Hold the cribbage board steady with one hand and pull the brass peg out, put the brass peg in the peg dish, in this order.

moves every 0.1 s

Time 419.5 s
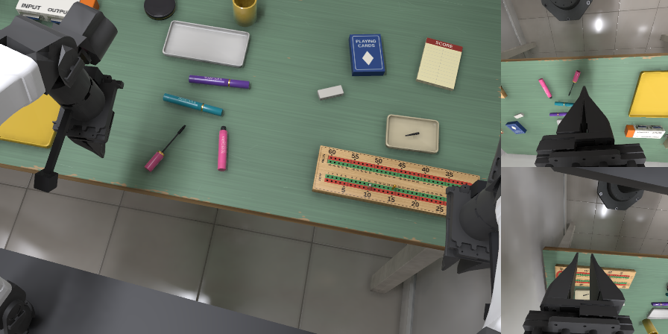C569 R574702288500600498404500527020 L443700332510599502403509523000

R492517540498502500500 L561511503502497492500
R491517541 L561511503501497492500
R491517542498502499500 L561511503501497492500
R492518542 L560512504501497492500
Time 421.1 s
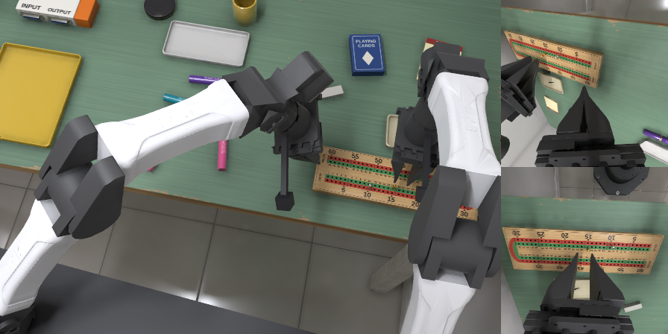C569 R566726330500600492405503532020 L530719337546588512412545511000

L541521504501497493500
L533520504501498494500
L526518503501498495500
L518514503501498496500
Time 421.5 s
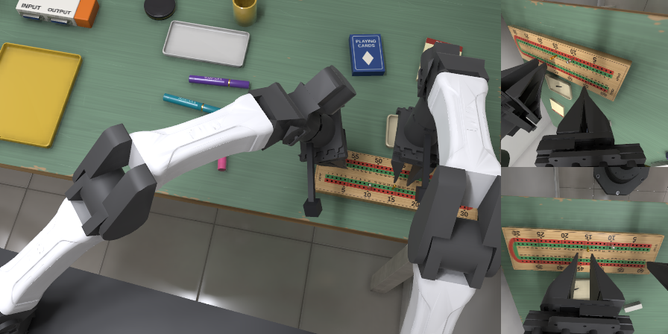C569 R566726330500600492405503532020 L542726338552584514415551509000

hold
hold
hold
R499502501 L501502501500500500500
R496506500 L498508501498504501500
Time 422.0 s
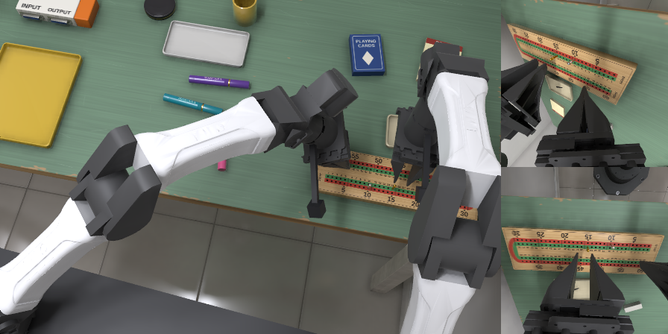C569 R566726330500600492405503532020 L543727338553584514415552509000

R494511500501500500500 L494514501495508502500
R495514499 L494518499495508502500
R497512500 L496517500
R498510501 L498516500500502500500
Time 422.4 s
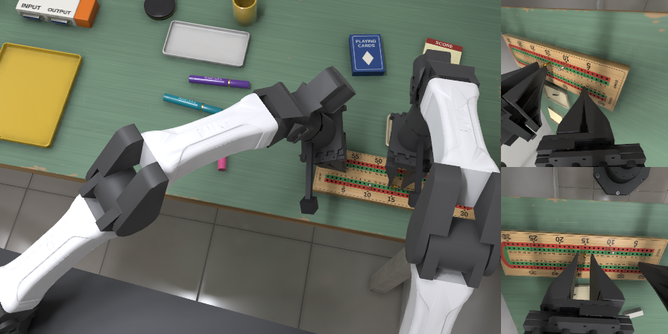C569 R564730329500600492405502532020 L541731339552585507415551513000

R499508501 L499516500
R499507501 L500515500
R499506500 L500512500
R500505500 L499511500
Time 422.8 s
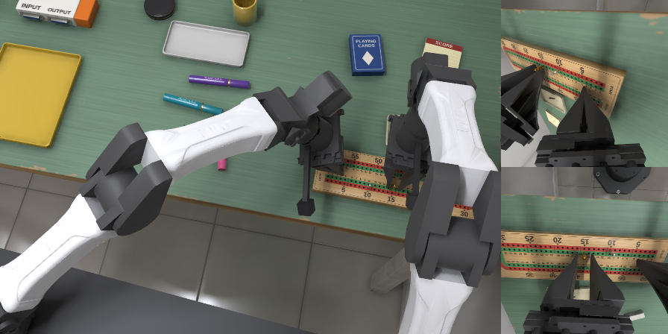C569 R564733330500600493405502532020 L541735338553584506416552514000

hold
hold
hold
R499502500500500501480
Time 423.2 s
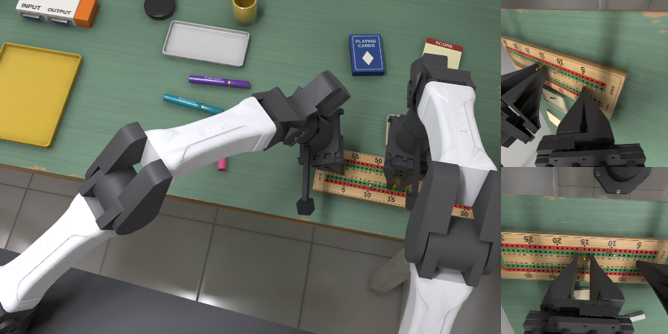C569 R564733330500600493405502532019 L542735338554584505417553514000

hold
hold
hold
R499499500
R499496500
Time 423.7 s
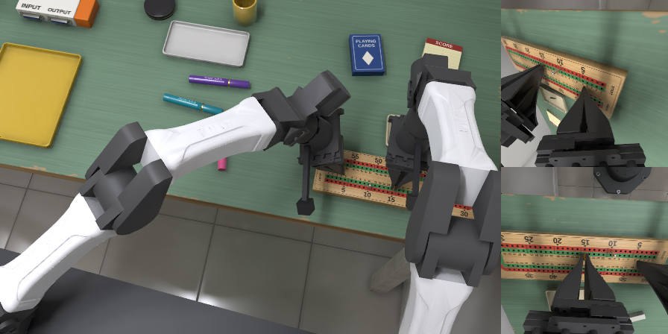C569 R564733330500600493405502532003 L542735338554584505417553514000

R499492500
R499488500
R498483500
R498479500
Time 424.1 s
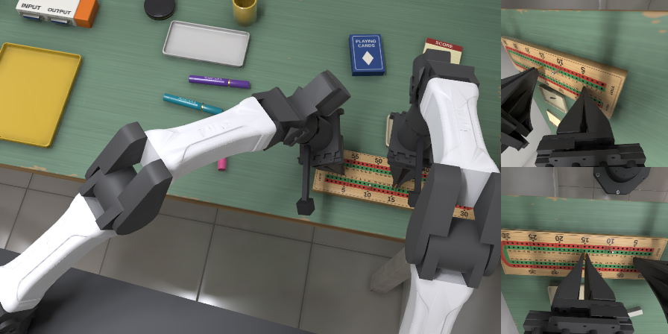C569 R564729330500600493405502532003 L542735338554584505417553514000

R499482499
hold
R498495500
hold
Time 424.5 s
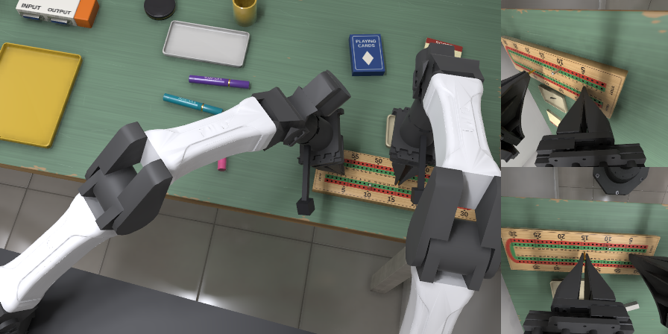C569 R564726329500600493405502532003 L542735338554584505417553514000

hold
R500494510505500499500 L497500501
R502490520511500498500 L496488501
R505490529516500496500 L493473501
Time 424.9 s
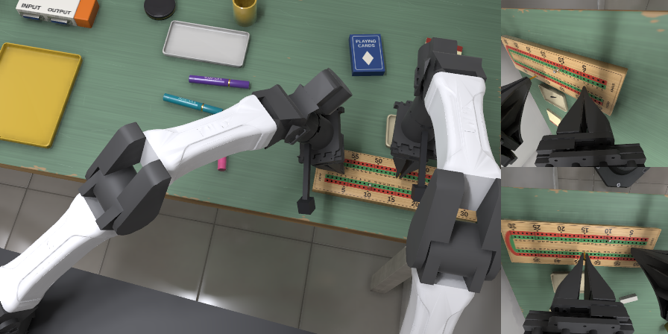C569 R565724334502600501405501532003 L541733338553585506416552514000

R506494532518500496500 L489461500501500502520
R506498533519500495500 L481456498
R506501534519501495500 L472460496501500500529
R506502534519501495500 L466471494
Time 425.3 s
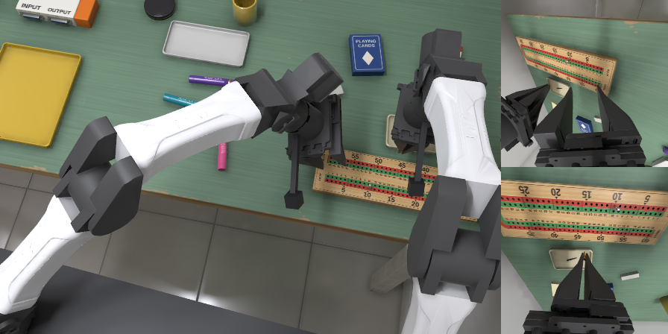C569 R567724346508597524405499532003 L534718337553585506416552514040

R506505534519500495500 L468479493
R506508532518500496500 L474482494
R505513529515500496500 L481485495
R504516523512500497500 L489489497
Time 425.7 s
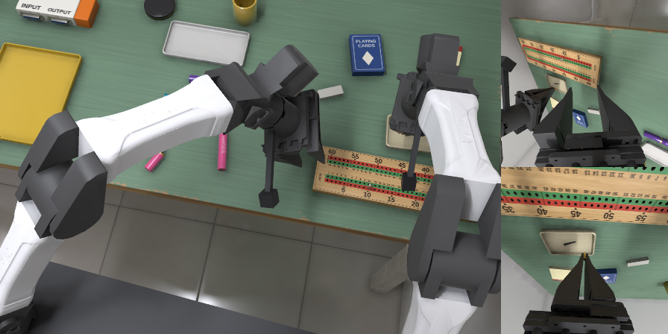C569 R569727357512589544405497532003 L524713335552585506415551513040

R504517515509500497500
R502513507
R501507503502500499500
R501503501 L500498500
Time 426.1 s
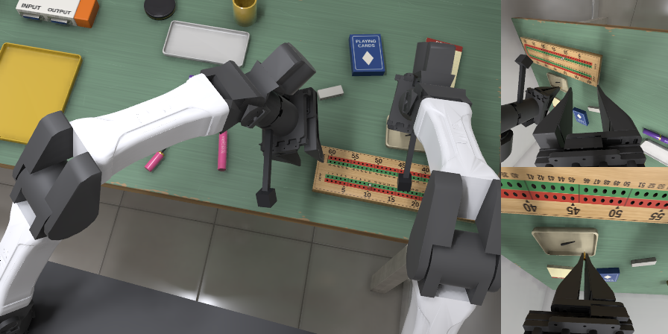C569 R569731360513586550405496532003 L524712335552585506415551513040

hold
R500503500500500499508
R500506500
R501510500
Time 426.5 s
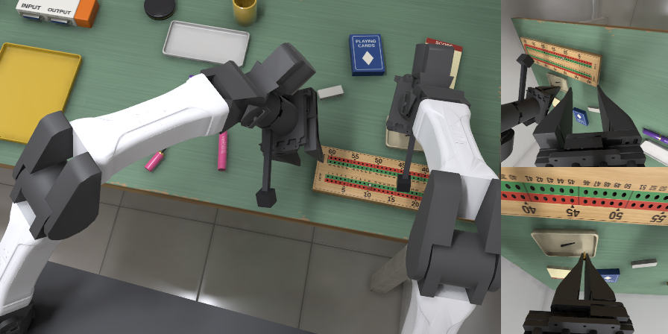C569 R569732360514586550405497532004 L524712335552585506415551513040

R501511500500500500508
R500509501
hold
hold
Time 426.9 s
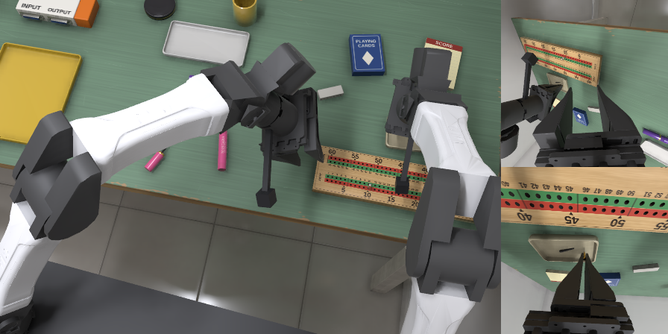C569 R569734360514586550405497532004 L524712335552585506415551513040

hold
R501502500500500500510
R501499500500500500509
R500490499
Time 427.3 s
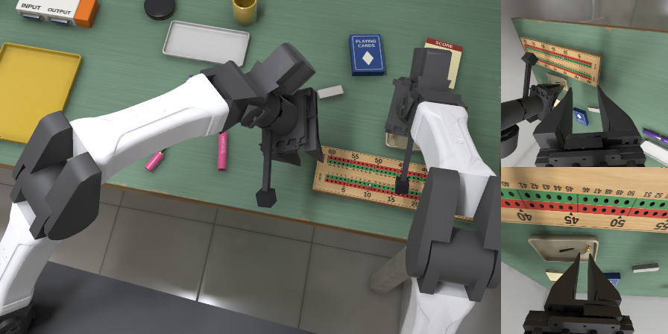C569 R569734360514586550405497532014 L524712335552585506415551513040

R499479497500500500513
R498466492
R497459486500500500521
R495461481
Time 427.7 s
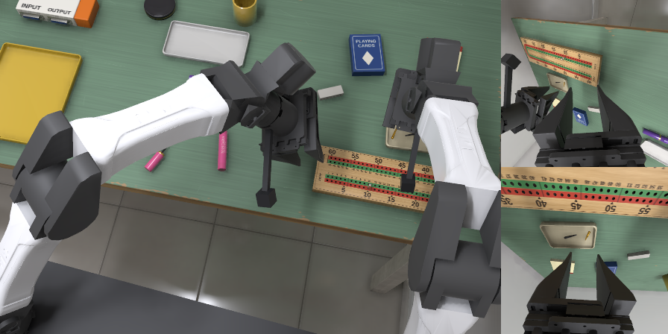C569 R569724358514586550405497532040 L524712335552585506415551513040

R494467478
R495474479
R496480483
R497488489
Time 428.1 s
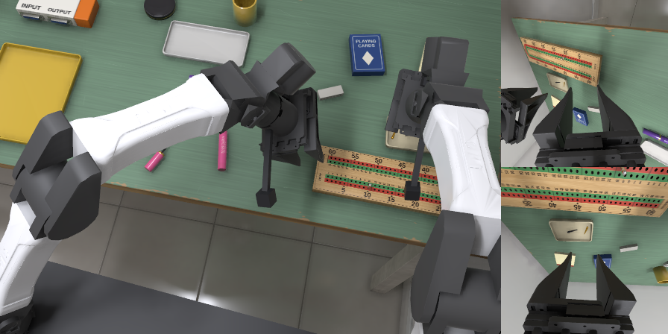C569 R567713350514586550405497532040 L524712335552585506415551513040

hold
hold
hold
hold
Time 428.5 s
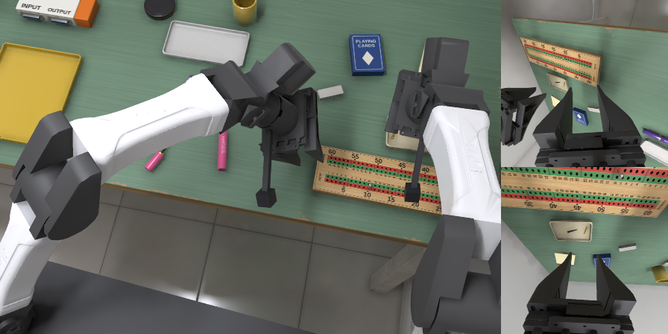C569 R567713350513586550405497531040 L524712335552585506415551513040

hold
hold
hold
hold
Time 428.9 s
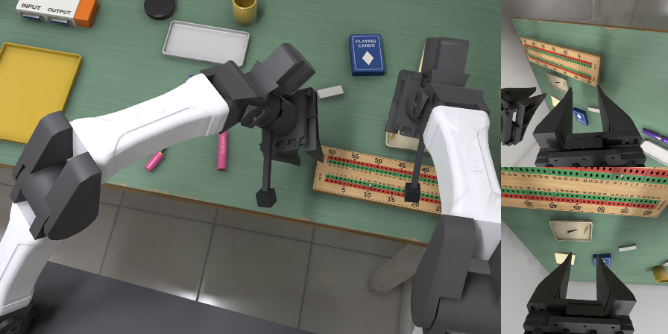C569 R566713350513586550405497531040 L524712335552585506415551513040

done
